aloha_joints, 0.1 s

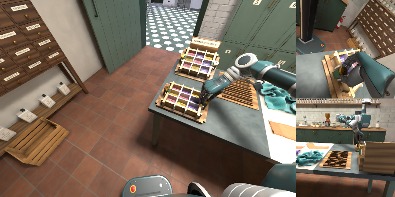R joints 97 75 -108 84 132 -80 -96, 457 -363 93, 1 2 -100, -13 99 2, 22, tips 14 27 124, 24 65 125, 6 63 125, -10 40 64, -21 38 59. Torso joints 640. Base. Camera 129 -13 556, 62 -6 -78, -10 -99 0
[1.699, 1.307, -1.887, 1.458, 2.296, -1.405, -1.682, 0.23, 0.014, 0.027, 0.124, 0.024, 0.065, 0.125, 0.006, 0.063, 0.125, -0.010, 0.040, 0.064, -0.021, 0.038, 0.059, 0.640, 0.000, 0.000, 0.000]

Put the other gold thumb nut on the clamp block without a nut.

[1.703, 1.431, -1.871, 1.608, 2.221, -1.172, -1.350, 0.06, 0.017, 0.043, 0.120, 0.022, 0.056, 0.123, 0.006, 0.056, 0.122, -0.010, 0.040, 0.061, -0.020, 0.038, 0.056, 0.640, 0.000, 0.000, 0.000]
